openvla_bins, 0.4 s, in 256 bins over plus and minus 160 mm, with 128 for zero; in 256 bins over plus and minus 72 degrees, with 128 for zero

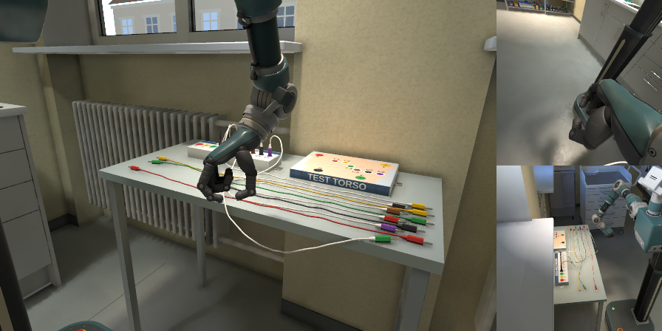R -33 68 557, 8 100 -4, -97 7 -23, 10, tips 18 29 107, 18 65 108, 7 43 74, -10 40 66, -21 39 59. Base. Camera 338, 1 -95 -32

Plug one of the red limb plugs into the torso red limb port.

128 128 128 128 128 128 27 128 128 128 128 128 128 128 128 128 128 128 128 128 128 128 130 84 133
